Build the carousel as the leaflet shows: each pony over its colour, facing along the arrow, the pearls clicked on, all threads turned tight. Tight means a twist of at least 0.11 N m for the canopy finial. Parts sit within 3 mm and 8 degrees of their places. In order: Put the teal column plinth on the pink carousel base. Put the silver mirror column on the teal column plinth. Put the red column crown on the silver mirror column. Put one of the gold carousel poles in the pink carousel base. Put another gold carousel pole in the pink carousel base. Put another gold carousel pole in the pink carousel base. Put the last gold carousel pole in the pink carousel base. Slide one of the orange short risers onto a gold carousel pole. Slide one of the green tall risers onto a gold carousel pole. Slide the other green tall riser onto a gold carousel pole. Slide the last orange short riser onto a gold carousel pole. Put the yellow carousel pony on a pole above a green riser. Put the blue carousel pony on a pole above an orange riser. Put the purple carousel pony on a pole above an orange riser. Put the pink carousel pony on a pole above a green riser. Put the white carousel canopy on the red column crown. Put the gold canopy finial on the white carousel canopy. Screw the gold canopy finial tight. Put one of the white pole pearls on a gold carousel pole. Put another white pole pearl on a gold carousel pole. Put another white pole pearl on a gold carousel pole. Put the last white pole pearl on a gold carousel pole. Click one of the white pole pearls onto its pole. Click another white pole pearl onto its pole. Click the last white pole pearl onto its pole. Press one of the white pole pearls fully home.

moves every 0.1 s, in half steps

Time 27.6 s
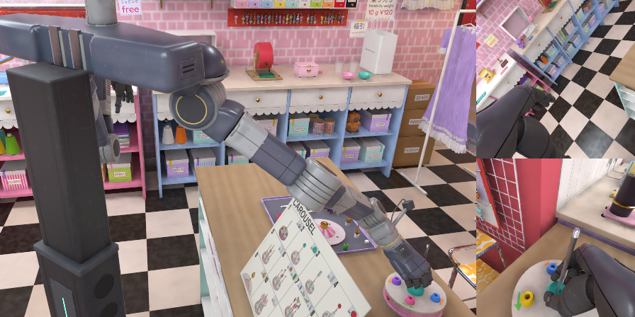C526 R627694466543588521544500410008t515531624i516564626m506544574r490540566l479540559e541608440 L400623604500600500485500401096t515512623i521394624m504394625r487393622l472396602e396638541

Rt499504500i500495500
Rt500504500i501494500
Rt500504500i501495500
Rt500504500i501494500
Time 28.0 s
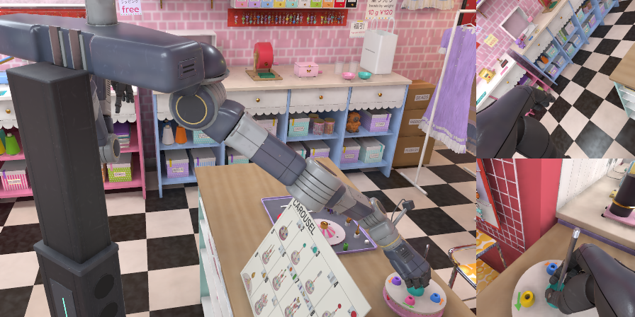C526 R627694466543588521544500410000t515536624i516557626m506544574r490540566l479540559e541608440 L400623604500600500485500401096t515512623i521394624m504394625r487393622l472396602e396638541

Rt500504500i500495499
Rt500504500i500496499
R494496501t500504500
R492496503500502500500t500505498i501494498r500500499
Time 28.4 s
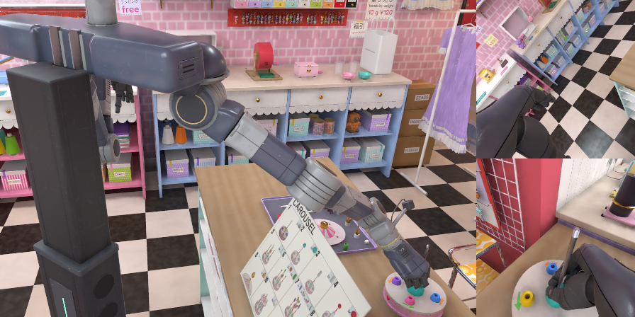C526 R627694466543588521544500410000t515540625i516553626m506544574r490540566l479540559e541608440 L400623604500600500485500401096t515512623i521394624m504394625r487393622l472396602e396638541

R491496505500504500500t501515494i503482493m500500497r500500497l500500498
R486496512500504500500t503521490i505476489
R481498523500504500500t501511495i501485494m500500497r500500497l501500497
R474498532500504500500t500500499i499494498m500500497r500500497
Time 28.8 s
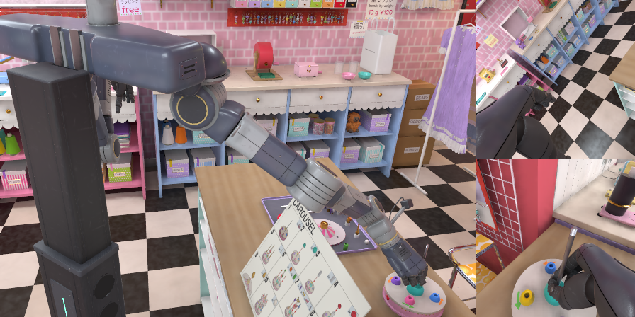C526 R626694467544588519540500408000t514545623i516554626m506544571r490540563l479540557e541608441 L400623603500600500484500401096t515512623i521394624m504394625r487393622l472396602e396638541

R464498544502506500500t501499500i502494498m500500497r500500497l500500498
R455500553502508500500i502492498m500500497r500500497l500500498e503504524
R452500559500510500500t501507498i503481494r499501499l500501498
R449502568500510500500t502518492i504467486m500500498r499501499
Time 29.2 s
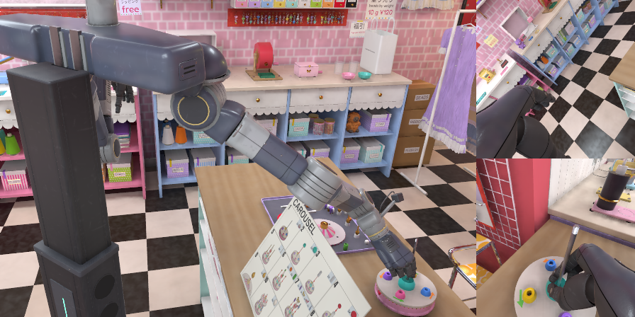C526 R620693474546587516534499406000t515545622i518559628m506544568r490540560l479540554e541609444 L400623603500600500484500401096t515512623i521394624m504394625r487393622l472396602e396638541

R447504570502512500500t503524487i505461480m501500497r500501499l500501498
R449500566502512500500t503516492i504471486r500501497
R450500560500510502500t503507496i503481492m500500497l500500498e500506544
R457500551500510500500t503498500i502490497m500500497r500501497l500501498e502502544
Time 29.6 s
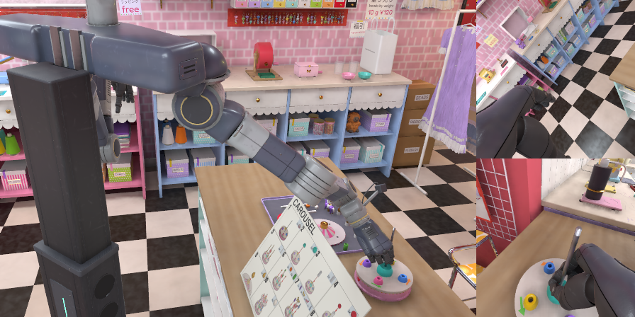C526 R611694486547588513526500403000t512547621i516554626m507544565r490541558l479541552e541611452 L400623603500600500485500401096t515512623i521394624m504394625r487393622l472396602e396638541

R465500539500508500500t502495501i502495499l500501498
R470500533500506500500i502495499m500501501r500501500l500501500
R478498527m500500503r500501502l501499502
R483498523t502507497i502484494m500500504r500500503l501499503
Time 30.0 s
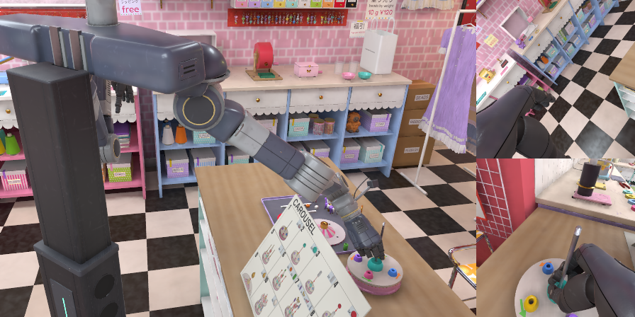C526 R606694491547587510521500402000t514542622i518557627m507545564r490542557l478542552e541611457 L400623603500600500485500401096t515512623i521394624m504394625r487393622l472396602e396638541

R488498516500500500500t503519492i504472487
Rt504525488i505467482m500500499r499500500l500500499
Rt503518492i504475488m500500497r499501497
Rt503508496i503484493
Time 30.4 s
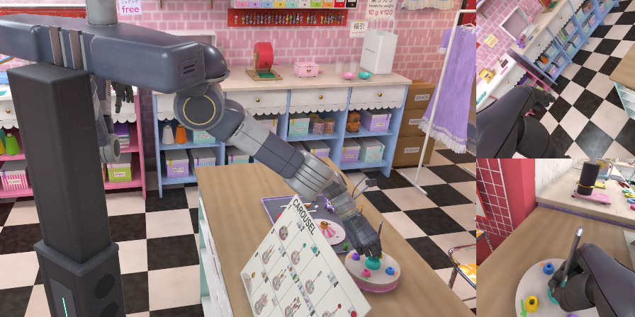C526 R606694493547588510521500402000t512546621i517552625m507544565r490542558l479541552e541611458 L400623604500600500485500401096t515512623i521394624m504394625r487393622l472396602e396638541

Rt503499500i502493498m500500497l500501498
Rt503495501i502498500m500501498r500501498
R494498501t502492501i501502501m500501500r500500499l500500499
R497498494t501482502i499513502m500499506r500498503l501498503
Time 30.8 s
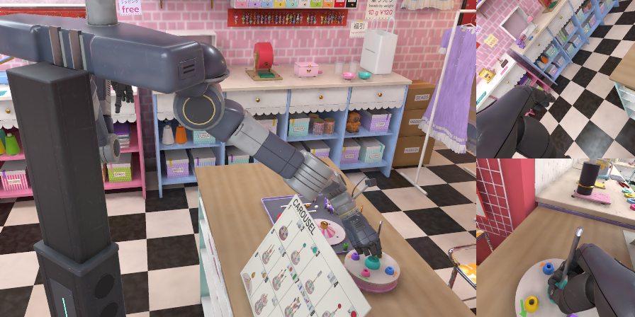C526 R605694493547588510521500402000t514541622i518555627m507545562r490543555l478542551e541611458 L400623603500600500485500401096t515512623i521394624m504394625r487393622l472396602e396638541

R499498490t500475502i498523501m500499507r500497507l501498507
R498498488t500478501i498524499m500500506r500498509l501498508
R499498490t500487500m500500506
R497496494i499506497m500500505r500501503l500500502
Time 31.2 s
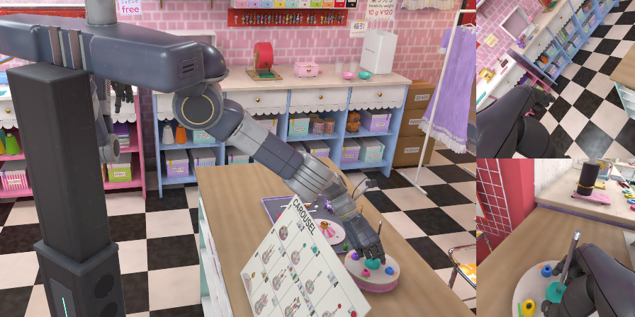C526 R605694491547588510521500402030t514516623i516578627m507544570r490540564l479539559e541612456 L399623604500600500485500401096t515512623i521394624m504394625r487393622l472396602e396638541

R491494495t501499500r500500502l500500501
R485492496t501500501r500500501
R477488495t501501501i500499500
R469484492e490512473
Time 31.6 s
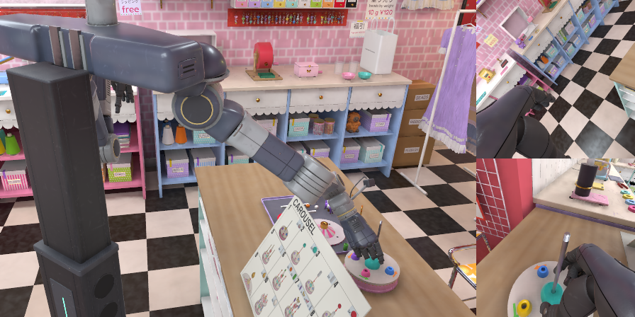C526 R603692490547588510521500402032t515515624i515579626m507544574r490540566l478539560e540612453 L400623604500600500485500401096t515512623i521394624m504394625r487393622l472396602e396638541

R464478491t500501500i500499499e481522466
R462474491t500501500e479522467
R475480494e485514480
R490492497
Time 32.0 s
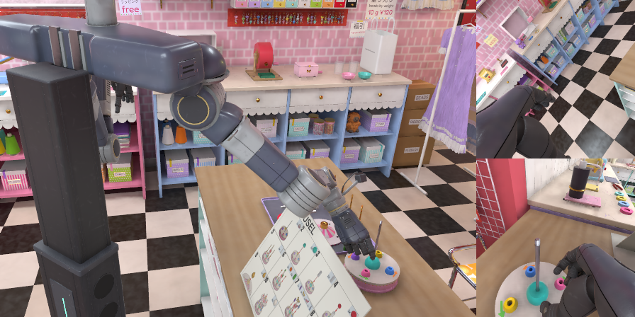C526 R596688489547588510521500402030t515516624i515578625m507544574r490540566l478539560e536616445 L400623603500600500485500401096t515512623i521394624m504394625r487393622l472396602e396638541

hold
hold
hold
hold
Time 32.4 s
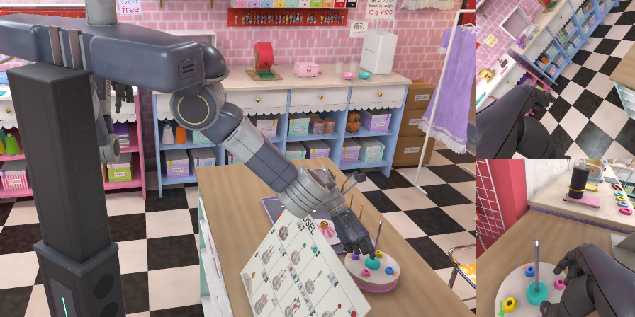C526 R596688489547588510521500402030t515516624i515578625m507544574r490540566l478539560e536616445 L400623604500600499485500401096t515512623i521394624m504394625r487393622l472396602e396638541

R485484510500496500500e493508497
R471472524500490502500e485516494
R457474540501484504500e476526499
R445482556499478504500e481524509
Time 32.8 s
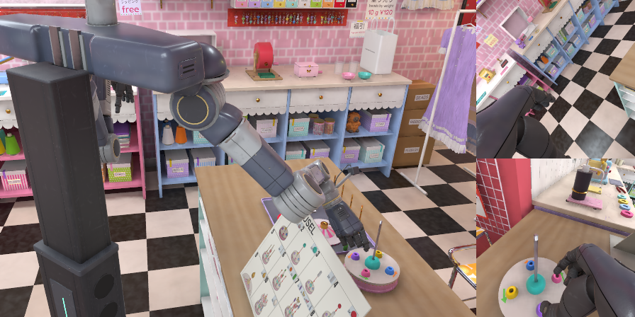C526 R590684494545588513528501404030t515516624i515578625m507544574r490540566l478539560e533619444 L400623604500600500485500401096t515512623i521394624m504394625r487393622l472396602e396638541

R433492566497472505500e490514518
R428500573499470504500e497508525
R428504573499470504500e498506531
R428506573497470505500e497508537
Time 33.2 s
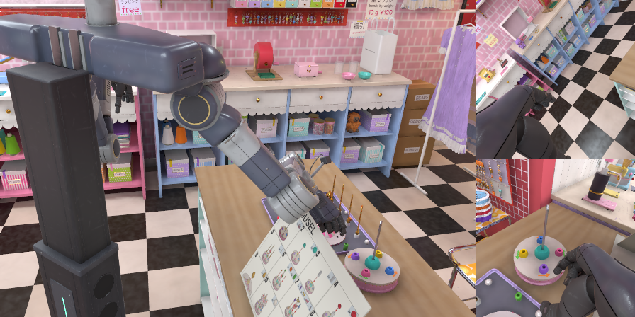C526 R575683510538590521548500412030t515516624i515578625m507544574r490540566l478539560e532622449 L400623604500600499485500401096t515512623i521394624m504394625r487393622l472396602e396638541

R426508573497470505500e498508543
R428512573497470505500e498506545
R431512570497472505500e497504547
R435514566499474504500e495504547
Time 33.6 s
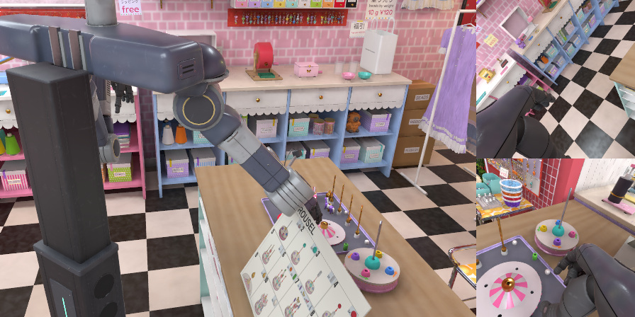C526 R558686527529592526567499426030t515516624i515578625m507544574r490540566l478539560e531623459 L400623604500600500485500401096t515512623i521394624m504394625r487393622l472396602e396638541

R443514557499476504500e492502544
R452514547499480504500e492502540
R461516538498484502500
R471516526498488502500
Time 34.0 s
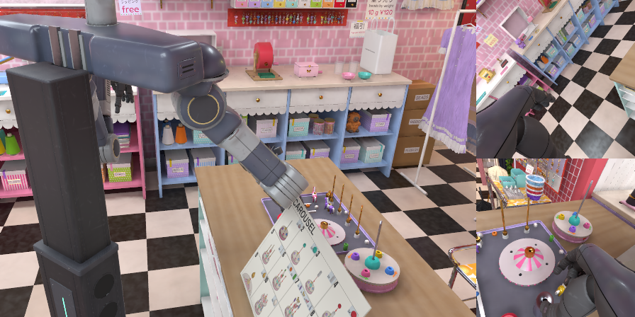C526 R547690538523593528577500437030t515516624i515578625m507544574r490540566l478539560e529624468 L399623604500600499485500401096t515512623i521394624m504394625r487393622l472396602e396638541

R486508514
R494502503500498500500
hold
R500498498
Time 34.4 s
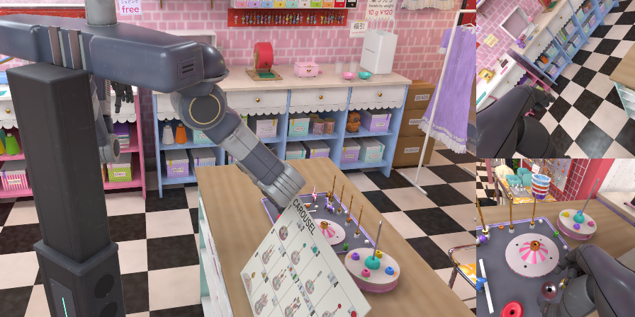C526 R545691540522593528579500439030t515516624i515578625m507544574r490540566l478539560e528624469 L399623604500600500485500401096t515512623i521394624m504394625r487393622l472396602e396638541

R500500498
R500512498
R500524498
R500528498
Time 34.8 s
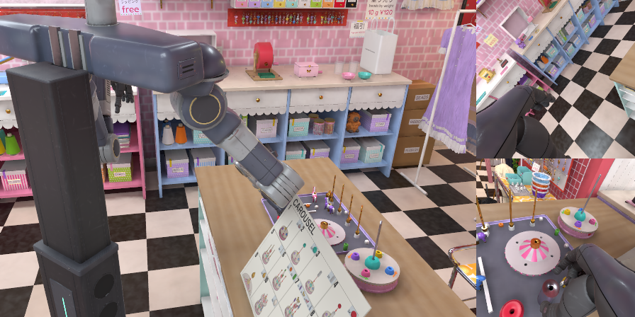C526 R545695540522593528579500439030t515516624i515578625m507544574r490540566l478539560e527625470 L399623604500600500485500401096t515512623i521394624m504394625r487393622l472396602e396638541

R500528498
R499524496e497502507
R499518496e499500506
R500514498
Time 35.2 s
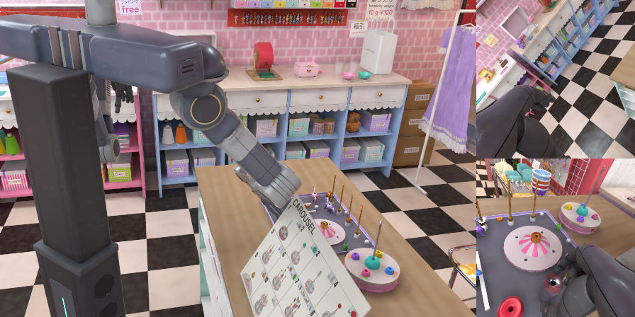C526 R545700540522593528579500439030t515516624i515578625m507544574r490540566l478539560e526626471 L399623604500600499485500401096t515512623i521394624m504394625r487393622l472396602e396638541

R498510498
R500504498
hold
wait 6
Rt500504500i500496500
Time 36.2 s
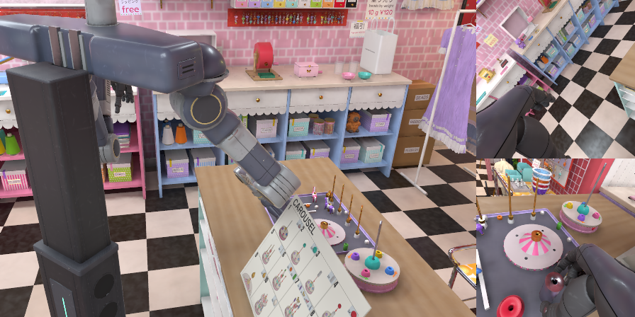C526 R545701540522593528579500439030t515516624i515578625m507544574r490540566l478539560e525626471 L399623604500600499485500401096t515512623i521394624m504394625r487393622l472396602e396638541

R500500498
Rt500504500i500496500
Rt500504500i500496500
R500498498i500496500
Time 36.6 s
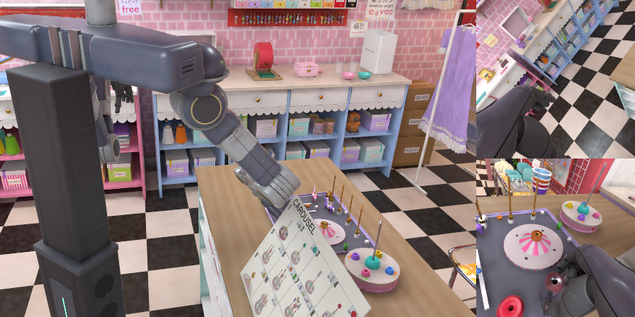C526 R546701540522593528579500439022t515521624i515572625m507544574r490540566l478539560e525626471 L399623604500600499485500401096t515512623i521394624m504394625r487393622l472396602e396638541

Rt500504500i500496500
Rt500504500i500496500
Rt500504500i500496500
Rt500504500i500496500
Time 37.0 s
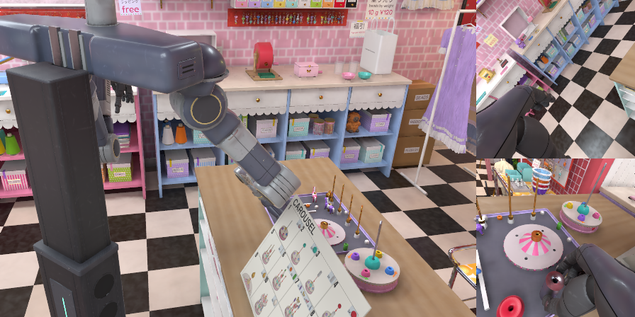C526 R546701540522593528579500439016t515525624i515568625m507544574r490540566l478539560e525626471 L399623604500600500485500401096t515512623i521394624m504394625r487393622l472396602e396638541

Rt500504500i500496500
Rt500503499i500497499
Rt500510497i501490497m500500498r500501498l500500498
Rt501517495i502484495m500500497r500500497l501500497
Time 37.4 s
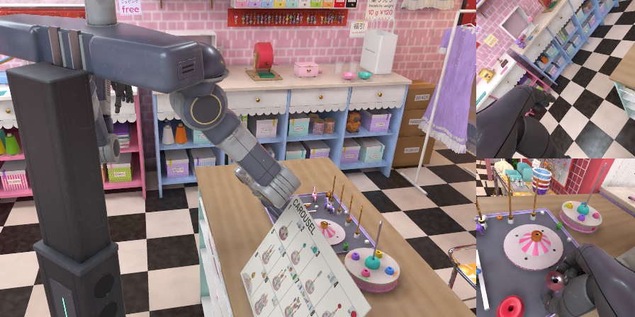C526 R546701540522593528579500439013t515527624i515566625m507544573r490540565l478539559e525626471 L399623604500600499485500401096t515512623i521394624m504394625r487393622l472396602e396638541

Rt502519494i503482494m500500497r500500497
R500488498m500500497r500500497l501501497
R499470496i503482494m500500497r500500497
R508454489t502518495m500500497r500500497l501501498
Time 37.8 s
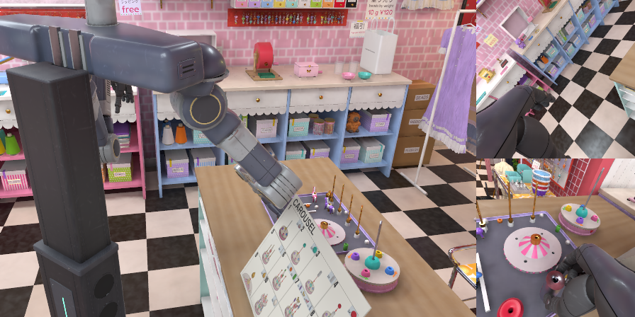C526 R546697539522593528579500439012t515528624i516566625m507544569r490540561l479540555e526626470 L399623604500600499485500401096t515512623i521394624m504394625r487393622l472396602e396638541

R523444478500504500500m500500497r500500497l500500498e524484472
R539438464500506500500e529478464
R550434452500508500500m500500497r500501497l500500498e529478451
R559434445500510500500e527476448
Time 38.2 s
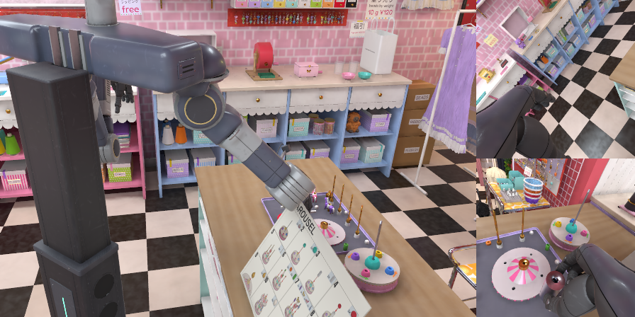C526 R555683531523593527576500435012t515528624i516566625m507544565r490541558l479540553e532622461 L400623604500600499485500401096t515512623i521394624m504394625r487393622l472396602e396638541

R562434443500510500500m500500497l500501498e525474446
R564436442500510500500e521472449
R564440440500512500500m500501498r500501499l500501499e519472451
R566440440500512500500e517472451
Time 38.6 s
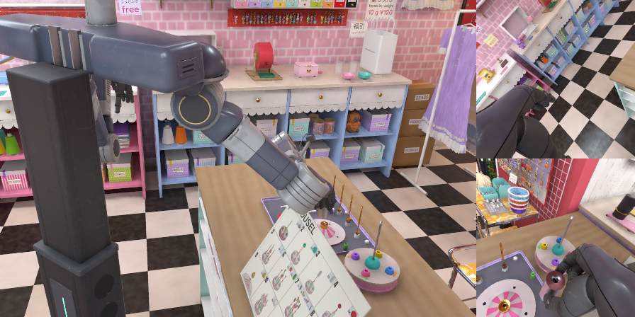C526 R570669518525593525570500429013t515528624i516566625m507545563r490542557l478541551e537616449 L400623604500600499485500401096t515512623i521394624m504394625r487393622l472396602e396638541

R566442438500512500500e514472454
R566444438500512498500t503518495r499501499l500501500e512470456
R568446438500510498500e510468460
R568448438500510500500e509468462
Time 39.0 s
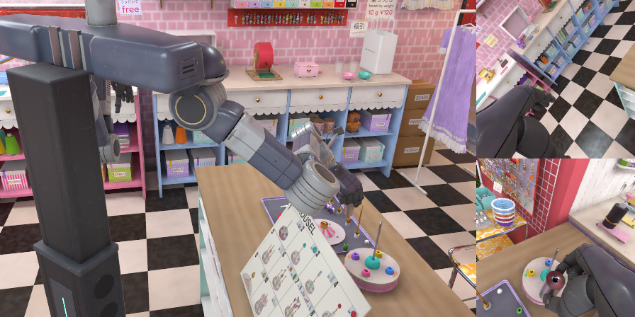C526 R586657505527593523564500423013t516528624i516566625m507545562r490543556l478542551e540609439 L400623604500600500485500401096t515512623i521394624m504394625r487393622l472396602e396638541

R566454438500512500500e508470469
R561462443500512500500
R553470450500510498500
R543484460500508498500
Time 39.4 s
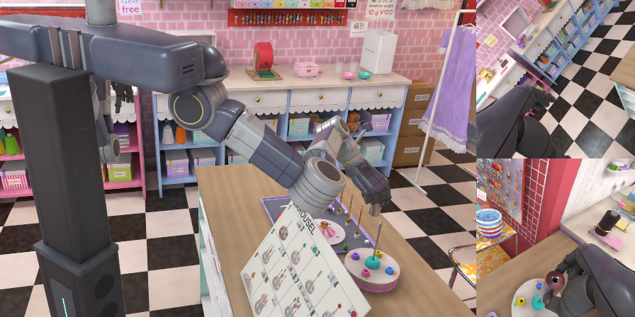C526 R600650493529593521558500418013t516528624i516566625m507545562r490543556l478542551e540604432 L400623604500600500485500401096t515512623i521394624m504394625r487393622l472396602e396638541

R532498469
R519506479500502500500e501494496
hold
hold
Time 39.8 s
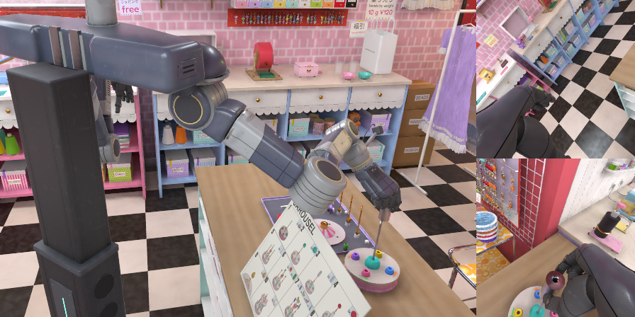C526 R604651489529593520556500417013t516528624i516566625m507545562r490543556l478542551e540603430 L400623604500600500485500401096t515512623i521394624m504394625r487393622l472396602e396638541

R496498501
hold
hold
hold
R496498501
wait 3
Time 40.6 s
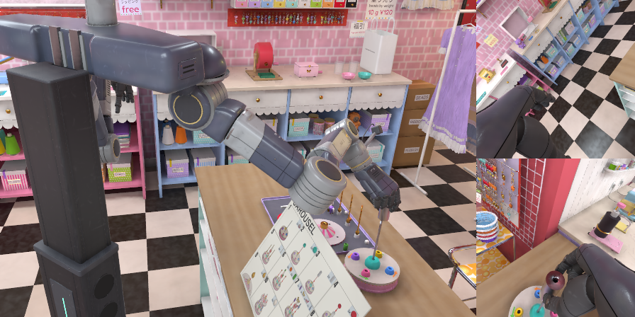C526 R603651490529593520556500417013t516528624i516566625m507545562r490543556l478542551e540603431 L400623604500600500485500401096t515512623i521394624m504394625r487393622l472396602e396638541

R494500501498500500500
R492504501
R494506501
R496504501
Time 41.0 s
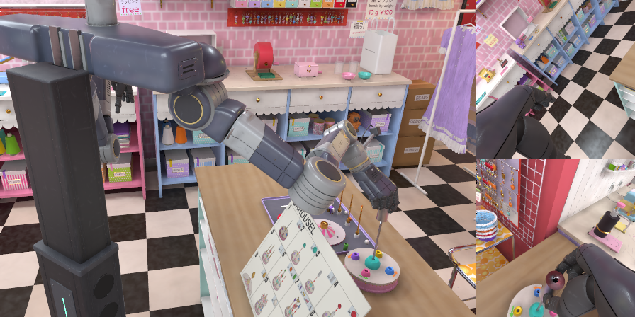C526 R603652490529594519556500417013t516528624i516566625m507545562r490543556l478542551e540603431 L400623604500600500485500401096t515512623i521394624m504394625r487393622l472396602e396638541

R496504501
R498504498
R498504498
R498506498
